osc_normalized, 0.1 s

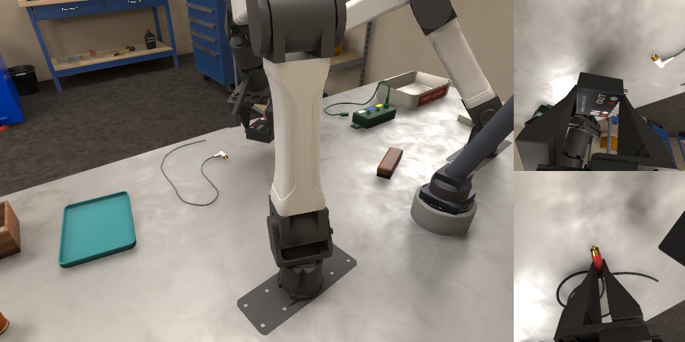R 386 1 13, 7 14 -99, 50 85 16, 10. L 362 141 101, 14 -36 -92, 92 39 -1, 59. Camera -179 548 437, 67 -49 -56, -61 -79 -4

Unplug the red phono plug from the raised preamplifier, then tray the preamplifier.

[0.001, 0.002, 0.001, 0.003, -0.002, -0.001, 0.31, 0.000, 0.000, 0.000, 0.000, 0.000, 0.000, -0.31]
